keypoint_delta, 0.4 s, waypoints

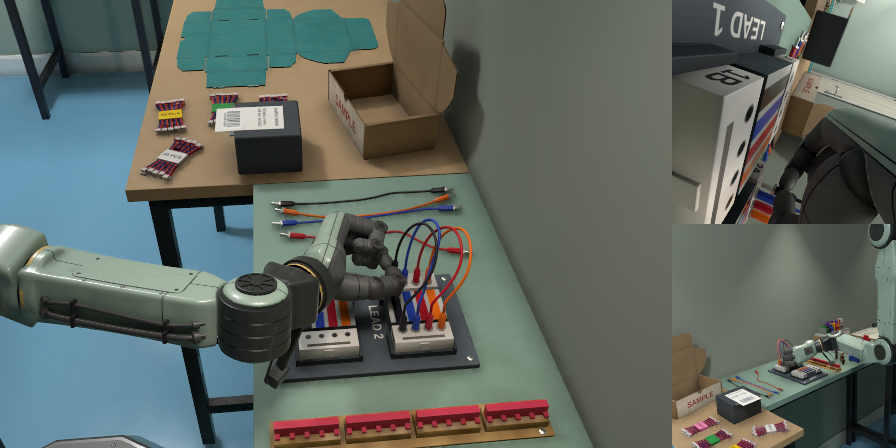R 85 570 607, 89 36 28, -30 0 95, 0, tips 22 45 129, 25 66 131, 8 54 76, -13 52 68. Base. Camera 633, 0 64 77, 100 -1 0

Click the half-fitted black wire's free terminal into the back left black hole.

R499509501499500498499500498t500503499i501495497m500500500r500500500 B500500500
